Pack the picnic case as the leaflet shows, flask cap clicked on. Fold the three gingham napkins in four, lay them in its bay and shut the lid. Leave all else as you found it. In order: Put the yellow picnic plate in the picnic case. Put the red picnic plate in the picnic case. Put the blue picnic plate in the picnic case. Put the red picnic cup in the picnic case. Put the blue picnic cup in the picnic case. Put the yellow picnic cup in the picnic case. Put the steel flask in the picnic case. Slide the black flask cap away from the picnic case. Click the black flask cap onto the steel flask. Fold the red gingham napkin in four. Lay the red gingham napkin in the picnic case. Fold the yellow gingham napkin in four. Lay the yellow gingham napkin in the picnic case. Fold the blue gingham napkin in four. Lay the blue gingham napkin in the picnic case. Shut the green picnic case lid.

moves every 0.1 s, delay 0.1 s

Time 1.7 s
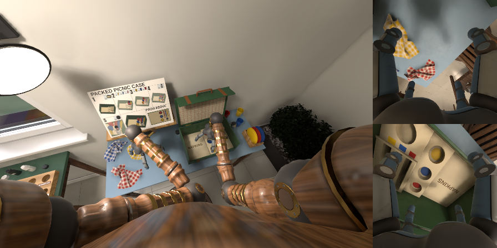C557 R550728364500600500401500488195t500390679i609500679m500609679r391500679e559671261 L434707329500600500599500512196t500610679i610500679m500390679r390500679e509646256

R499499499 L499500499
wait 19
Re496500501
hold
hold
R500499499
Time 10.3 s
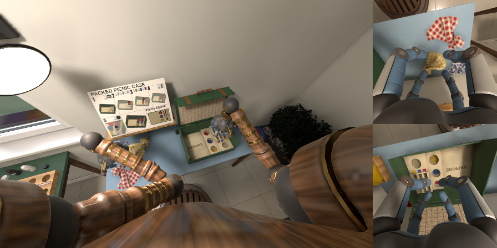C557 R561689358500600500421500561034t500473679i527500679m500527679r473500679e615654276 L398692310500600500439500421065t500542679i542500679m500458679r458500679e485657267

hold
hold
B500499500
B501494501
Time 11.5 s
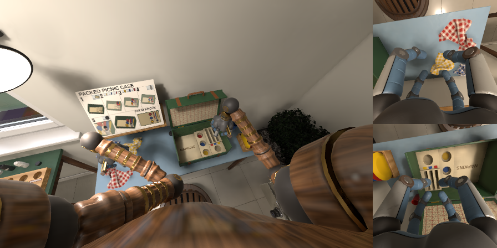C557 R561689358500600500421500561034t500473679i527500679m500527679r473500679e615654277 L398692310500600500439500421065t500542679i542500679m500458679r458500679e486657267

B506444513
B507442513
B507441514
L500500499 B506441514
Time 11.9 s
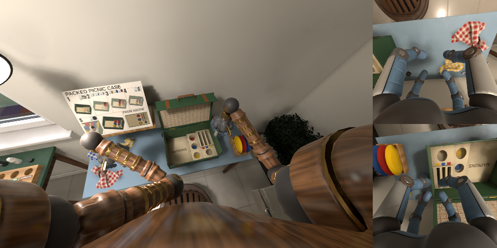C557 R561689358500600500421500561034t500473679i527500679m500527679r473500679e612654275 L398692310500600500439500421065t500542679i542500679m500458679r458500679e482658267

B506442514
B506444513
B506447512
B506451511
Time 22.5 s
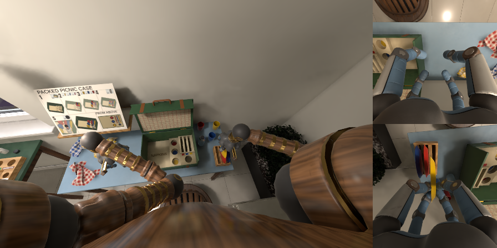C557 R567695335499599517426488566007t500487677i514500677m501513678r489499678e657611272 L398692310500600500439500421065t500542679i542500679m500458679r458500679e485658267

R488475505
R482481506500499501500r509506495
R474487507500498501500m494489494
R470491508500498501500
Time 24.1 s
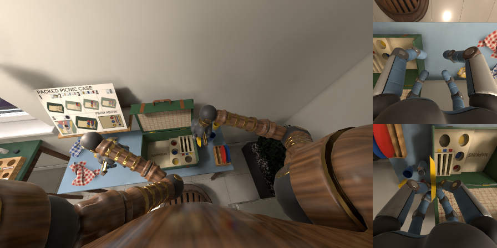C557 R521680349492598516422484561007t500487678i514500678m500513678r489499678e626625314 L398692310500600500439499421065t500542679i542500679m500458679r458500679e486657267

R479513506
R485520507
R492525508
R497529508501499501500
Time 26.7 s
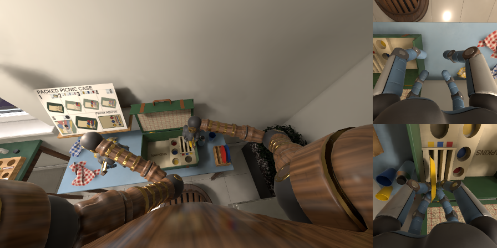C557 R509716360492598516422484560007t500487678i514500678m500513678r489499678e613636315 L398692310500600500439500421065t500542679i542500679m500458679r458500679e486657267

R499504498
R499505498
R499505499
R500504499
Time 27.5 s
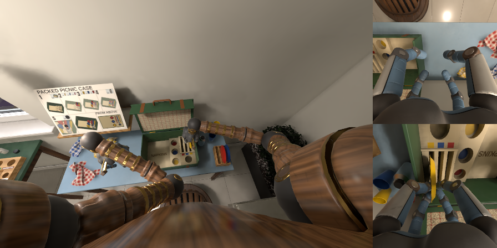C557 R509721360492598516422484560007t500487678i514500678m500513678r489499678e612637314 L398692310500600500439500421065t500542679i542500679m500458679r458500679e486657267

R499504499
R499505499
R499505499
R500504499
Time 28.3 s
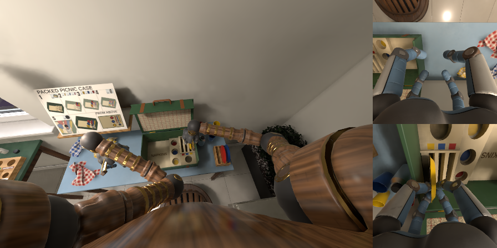C557 R509725360492598516422484560007t500487678i514500678m500513678r489499678e611639313 L398692310500600500439500421065t500542679i542500679m500458679r458500679e486657267

R500504499
R499503499
R499501499
R500500499
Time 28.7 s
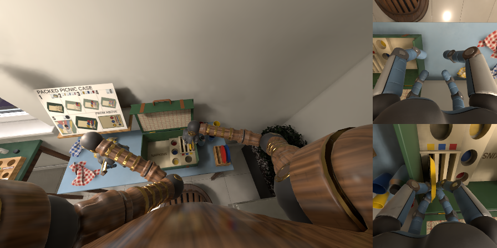C557 R509727360492598516422484560007t500487678i514500678m500513678r489499678e610639312 L398692310500600500439500421065t500542679i542500679m500458679r458500679e486657267

hold
hold
Rt499507495i496496497m496490494r508504496
Rt500504498i498498499m498495497r504502498
Rt500499500i500500501m500501500r499500500
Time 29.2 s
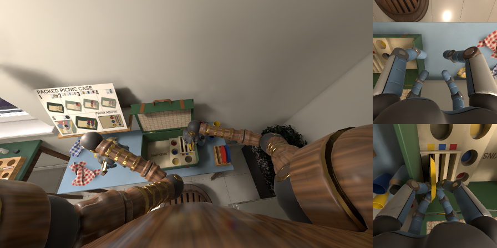C557 R509728360492598516422484560007t500487677i514500677m500513678r489499678e610639312 L398692310500600500439500421065t500542679i542500679m500458679r458500679e486657267

Ri501500500
Rt500498500i502499500m499501500r498500500
Rt500498500m499502500r498500500
Rt500497500i504499500m499503500r497500500
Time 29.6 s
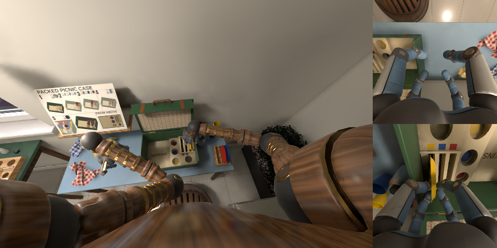C557 R509728360492598516422484560011t500485678i516501678m501515679r487498678e610639312 L398692310500600500439500421065t500542679i542500679m500458679r458500679e486657267

Rt500493501i506499500m499506500r491501500
Rt500492501r491502500
Rt500491502r494501501
Rt500491502i501500501r497501501
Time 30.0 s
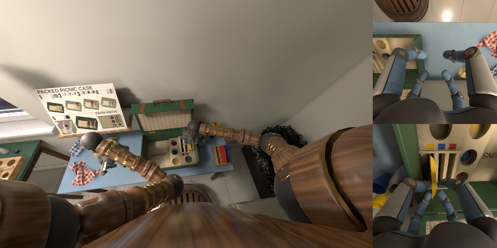C557 R509727360492598516422484560019t500482677i522500678m500521678r480500678e610639312 L398692310500600500439500421065t500542679i542500679m500458679r458500679e486657267

Rt500492503
Rt500495502m500499500r501500500
Rt500501500i495500497m500494497r506500497
Rt500505498i491500495m500490495r510500495
Rt500505498i490500495m500490495r511500495
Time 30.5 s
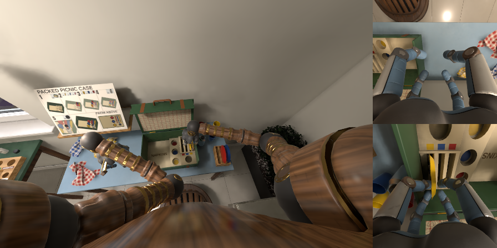C557 R509727360493599516422485560021t500480677i521500678m500520678r479500678e610640313 L398692310500600500439500421065t500542679i542500679m500458679r458500679e486657267

Ri494500497r507500496
Rt500501500i498500499m499497499r504501498
Ri500499500m499499499r501501499
R500498500m499500500r500501500
R500496500t500499500i501500500m500501500r499500500
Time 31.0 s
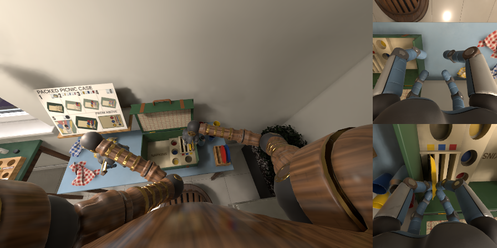C557 R509727360492598516422484560011t500484676i515501675m501514675r485499676e610640313 L398692310500600500439500421065t500542679i542500679m500458679r458500679e486657267

R501494499t500500499i500499500m499500500r501500500
R501492499t500499500m500501500r500501500
R500491499t500498500i502500500m500502500r498501500e502495505
R499489499t500496500i504500500m500504500r496501500
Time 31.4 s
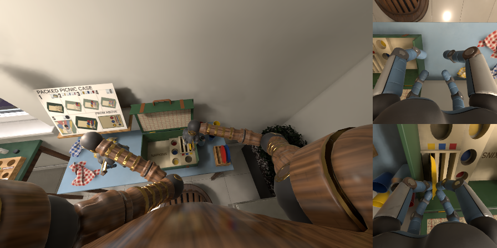C557 R509726360492598516422484560012t500483676i516501675m501515675r484499676e611639312 L398692310500600500439500421065t500542679i542500679m500458679r458500679e486657267

R499486498t500499500i501500500m499500500r499501500
R500482499i501499500m500501500r499500500
R501479499i499500500
R500483499t500498501i502500501m500504501r497500501
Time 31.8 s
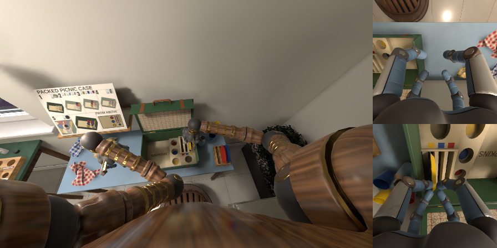C557 R509719360492598516422484560017t500481676i518500675m501517675r481500676e612637314 L398692310500600500439500421065t500542679i542500679m500458679r458500679e486657267

Rt500496502i504500503m499505503r496500502
Rt500495502i505500503m499506503r496500502
Ri504500502r497500501
Rt500498501i503500501m500503501r498501501
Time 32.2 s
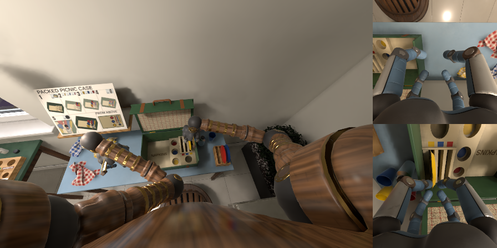C557 R509715361492598516422484560024t500478678i522500678m500522678r478499678e613636315 L398692310500600500439500421065t500542679i542500679m500458679r458500679e486657267

R502498498t500493501i508500501m500507501r493501501
R505497496t500489501i511500501m500511501r489500501
R508495493i510500500r490500500
R511494491m500506500
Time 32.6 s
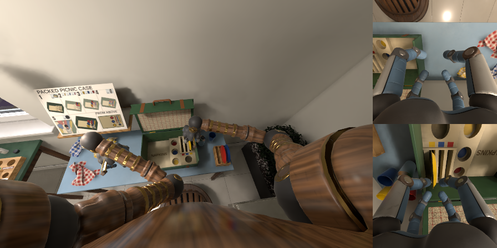C557 R511715360492598516422484560039t500470679i529500679m500529679r471500679e614635314 L398692310500600500439500421065t500542679i542500679m500458679r458500679e486657267

R515492489
R519490488t500501500i499500500m500499500r501500500
R523491486i499500500m500499500r501500500
R528493485500501499500t500505498i495500498m500494498r505500498
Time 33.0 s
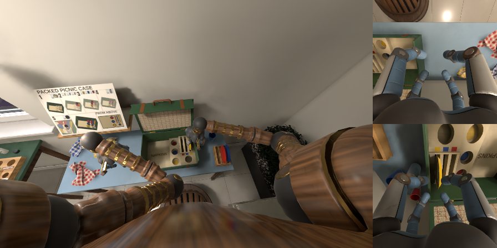C557 R516712356492598516422483560049t500465679i535500679m500534679r466500679e621633310 L398692310500600500439500421065t500542679i542500679m500458679r458500679e486657267

R531496485t500503500i498500500m500497500r502500500
R532500487500501498500t500502499i498500499m500498499r502500499
R533502488500501498500t500503499i495500498m500495498r505500498
R532502488500501498500t500499500i501500500m500500501r499500500
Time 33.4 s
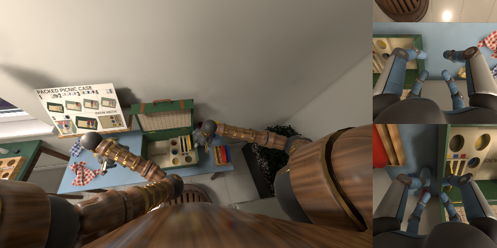C557 R529710350493598517422484561042t500469678i532500678m500530678r469500678e632629302 L398692310500600500439500421065t500542679i542500679m500458679r458500679e485657267

R532501488500502498500t500502499i497500499m500496499r503500499
R532501487t500505498i494500498m500493497r506500498
R532502487500501498500t500507497i491500496m500490495r509500496
R533502488500501498500t500499502i503500502m500503502r498500502
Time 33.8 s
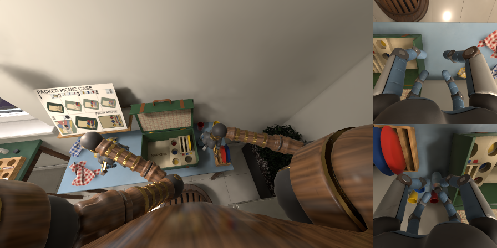C557 R545711345495598517423485562035t500472677i528500677m500526677r472500677e643623293 L398692310500600500439500421065t500542679i542500679m500458679r458500679e485657267

R532502488500501498500t500499503i502500504m500502504r498500504
R532503486t500499503
R532504486499501499500t500503501i498500501r503500501
R532504486t500502499i497500499m500497499r503500499
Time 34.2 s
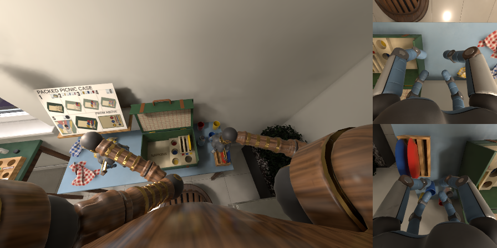C557 R560712339498598518424487563033t500473679i528500679m500526679r473500679e652616283 L398692310500600500439500421065t500542679i542500679m500458679r458500679e485657267

R529505486t500506497i492500496m500492496r508500496
R524506488500500500500t500501500i498500500m500499500r501500500
R516508491m500502501
R510509495
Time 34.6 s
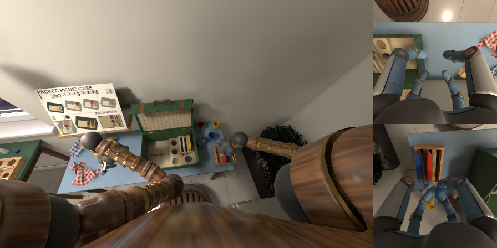C557 R573715334498598517424488564023t500478677i522500677m500520677r478500677e658609273 L398692310500600500439500421065t500542679i542500679m500458679r458500679e485658267

R505510497
R501509498
R499505498
hold
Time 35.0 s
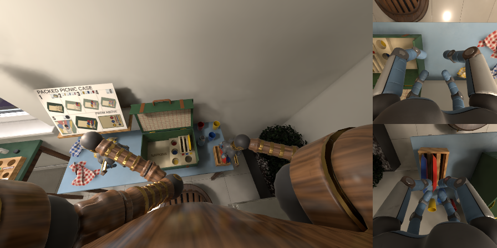C557 R576719333498598517424488564029t500476679i524500679m500524679r476500679e659609271 L398692310500600500439500421065t500542679i542500679m500458679r458500679e485658267

hold
hold
R500501500
R499503500
R499504500
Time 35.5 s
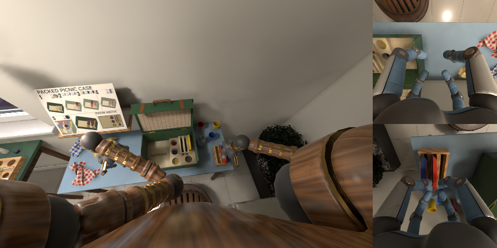C557 R576720333499599517424488564029t500476679i524500679m500524679r476500679e659609271 L398692310500600500439500421065t500542679i542500679m500458679r458500679e485658267

R499505500
R499505500
R499504499
R499504499
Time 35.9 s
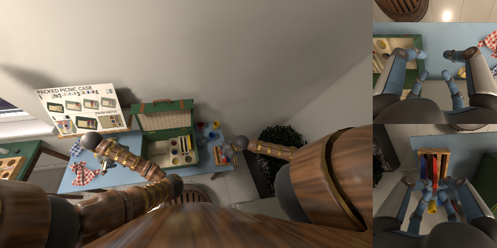C557 R576722333499599517424488564029t500476679i524500679m500524679r476500679e658610271 L398692310500600500439500421065t500542679i542500679m500458679r458500679e485658267

R499505500500501500500
R498505500
R498504500
R499504500
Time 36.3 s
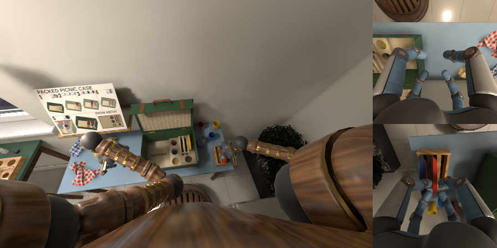C557 R576725333499599517425488565029t500476679i524500679m500524679r476500679e657612271 L398692310500600500439500421065t500542679i542500679m500458679r458500679e485658267

R500505500
R500505500
R499504500
R499504500
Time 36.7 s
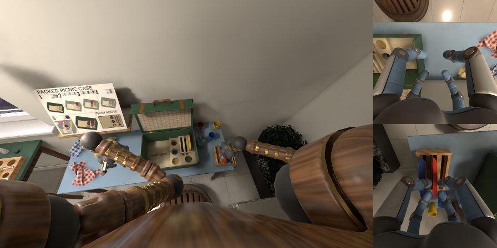C557 R576728334499599517425488565029t500476679i524500679m500524679r476500679e656613271 L398692310500600500439500421065t500542679i542500679m500458679r458500679e485658267

R499505500501501500500
R499504500
R499502499
hold
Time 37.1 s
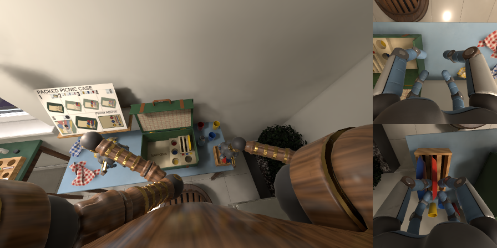C557 R576730334499598518425487565029t500476679i524500679m500524679r476500679e655615271 L398692310500600500439500421065t500542679i542500679m500458679r458500679e485658267

hold
Rt500501500i499500500m500499500r501500500
Rt500505500i495500500m500495500r505500500
Rt500505500
Rt500505500i495500500m500495500r505500500
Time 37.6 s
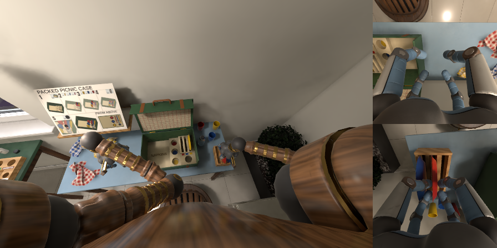C557 R576730334499598518425487565026t500477679i523500679m500523679r477500679e655615271 L398692310500600500439500421065t500542679i542500679m500458679r458500679e485658267

Rt500505500i495500500m500495500r505500500
Rt500505500i495500500m500495500r505500500
Rt500505500i495500500m500494500r505500500
Rt500500499i499500500m500499500r506500500
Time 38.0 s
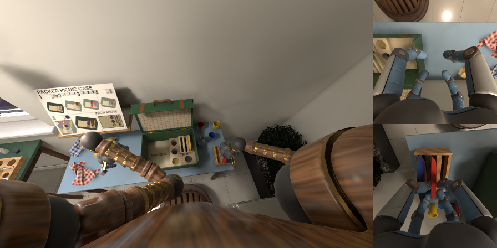C557 R576730334499598518425487565014t500484679i517500679m500517679r483500679e655615271 L398692310500600500439500421065t500542679i542500679m500458679r458500679e485658267

Rt500499499r506500499
Ri500499499r506500500
Rt500502499i496499498m499496498r503500498
Rt500505498i491499496m499491496r507501496
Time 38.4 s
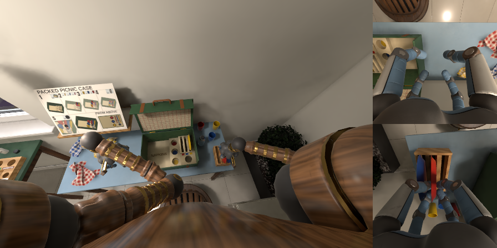C557 R576730334499598518425487565013t500484679i517501680m501517680r488499680e655615271 L398692310500600500439500421065t500542679i542500679m500458679r458500679e485658267

Rt500508497i487499494m499487494r511501493
Rt500508496i487499493m499487493r513501492
hold
hold
Rr511501494
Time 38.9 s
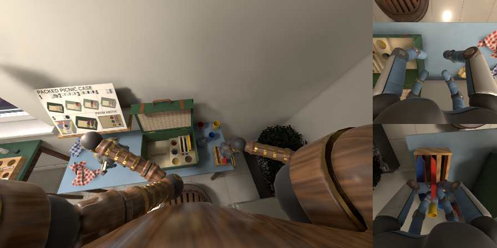C557 R576730334498598518425487565007t500487678i514501679m501514679r489499679e655615271 L398692310500600500439500421065t500542679i542500679m500458679r458500679e485658267

Rm498489494
hold
hold
R499495499
R499491499
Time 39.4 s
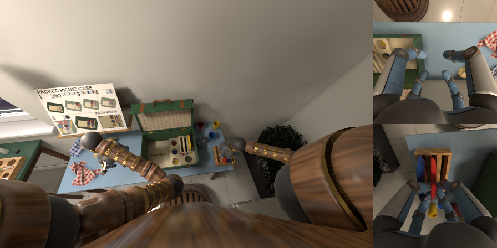C557 R576730334498598518425487565007t500487678i514501678m501514679r489499679e655615271 L398692310500600500439500421065t500542679i542500679m500458679r458500679e485658267

R499488499
R499485499i489498494m497489494
R499480499
R499476499
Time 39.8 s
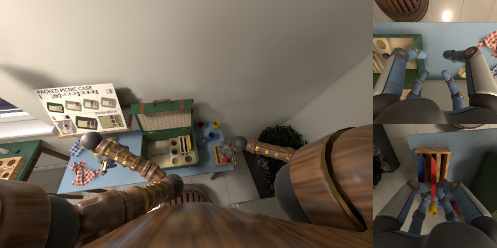C557 R576725334498598518425487565007t500487678i514501678m501514679r489499679e657612271 L398692310500600500439500421065t500542679i542500679m500458679r458500679e485658267

R498472499
R498469499
R497469500i489497494m496489494r511502494
R495470500
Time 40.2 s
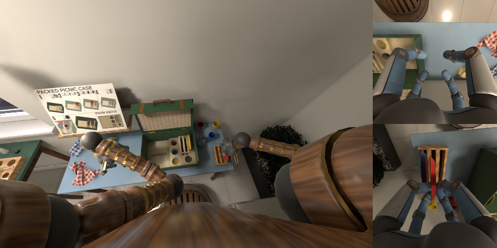C557 R576714334499598518425487565007t500487677i514501678m501513678r489499679e660607271 L398692310500600500439500421065t500542679i542500679m500458679r458500679e485658267

R494470502
R492470504
R491470505
R490470505
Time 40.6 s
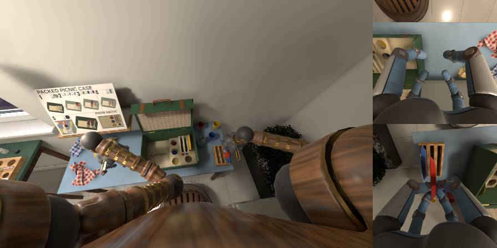C557 R573700336499598518425487565007t500487678i514501678m501513678r489499679e661602274 L398692310500600500439500421065t500542679i542500679m500458679r458500679e485658267

R489471505
R488473504
R485477505
R480481505500499500500
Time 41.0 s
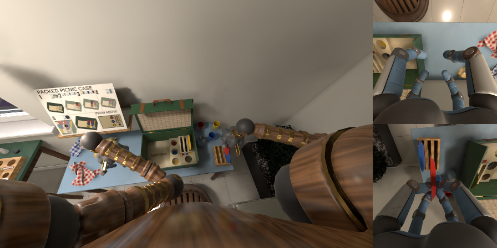C557 R569688338499598518425487565007t500487678i514501678m501513678r489499679e661598280 L398692310500600500439499421065t500542679i542500679m500458679r458500679e485658267

R476487505499498501500
R473492505
R470494505500499502500i490497495m495489494r510503494
R469494505501498502500e484509526
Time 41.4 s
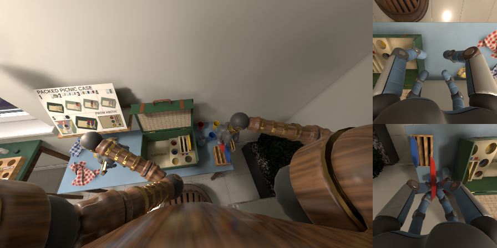C557 R561682341498599517424487564007t500487678i514501678m501513678r489499679e657601291 L398692310500600500439499421065t500542679i542500679m500458679r458500679e485658267

R469495505
R469495505500498501500
R469495505500498502500
R469495505500499502500t499507496i491496495
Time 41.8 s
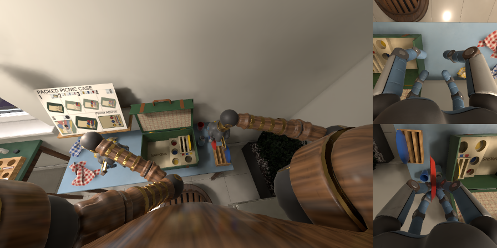C557 R546680344495598517423485562007t500487678i514501678m500513679r489499679e649605303 L398692310500600500439500421065t500542679i542500679m500458679r458500679e485657267

R470496504500499502500
R469497503
R469498502500499501500
R468499500
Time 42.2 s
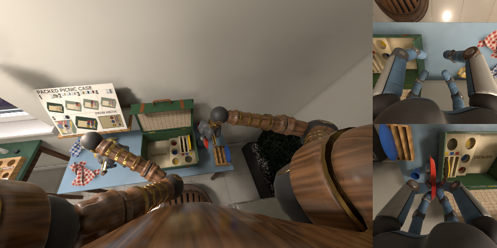C557 R534679346492598516422484561007t500487677i514501678m500513678r489499679e639610313 L398692310500600500439499421065t500542679i542500679m500458679r458500679e485657267

R469500499
R468501498501500500500e471508522
R468501498
R469501498
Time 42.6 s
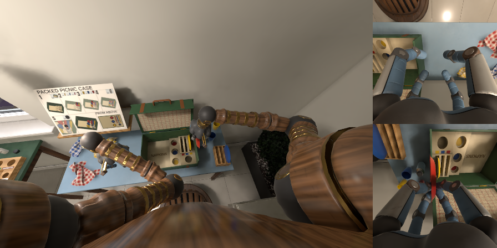C557 R519679347492598516422484560007t500487677i514501678m500513678r489499679e627615322 L398692310500600500439499421065t500542679i542500679m500458679r458500679e486657267

R469501498
R469501499
R469502498t499508495i492496495m495490494
R470503499
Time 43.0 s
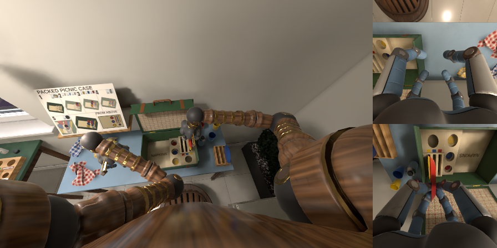C557 R505680347492598516422484560007t500487677i514501678m500513678r489499679e614619330 L398692310500600500439500421065t500542679i542500679m500458679r458500679e486657267

R475507503
R481511506
R489517509e490502504
R494521512
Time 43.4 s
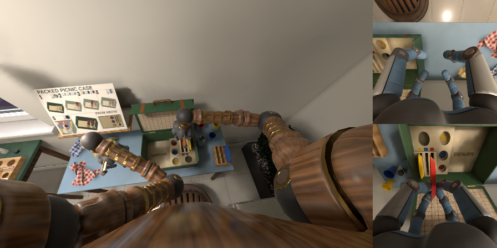C557 R495683348492598516422484560006t500487677i514501678m501513678r489499679e603623334 L398692310500600500439500421065t500542679i542500679m500458679r458500679e486657267

R497524514
R498525514
R498526512
R499526508
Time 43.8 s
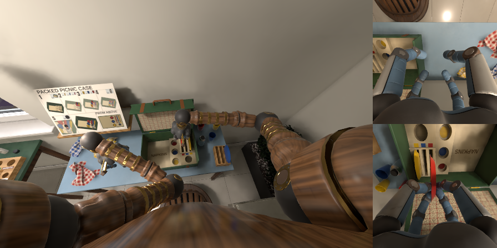C557 R492694355492598516422484560006t500487677i514501678m500513678r489499679e601624333 L398692310500600500439500421065t500542679i542500679m500458679r458500679e486657267

R499524505t499507496i492495496r509504495
R499521502e497504497
R500518499
R500515499
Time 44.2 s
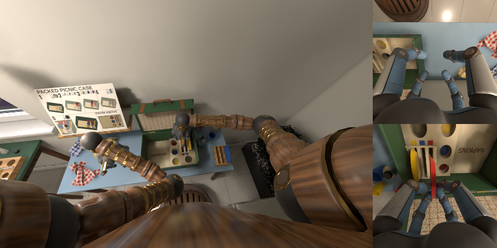C557 R492706358492598516422484560006t500487677i514501678m501513678r489499679e600628331 L398692310500600500439500421065t500542679i542500679m500458679r458500679e486657267

R500511499
R500507499
R500503499
hold
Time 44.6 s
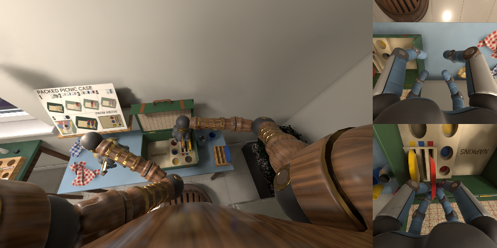C557 R492711358492598516422484560006t500487677i514501678m501513678r489499679e600630330 L398692310500600500439500421065t500542679i542500679m500458679r458500679e486657267

hold
R500499499
R500500499
R499502499
R499503499
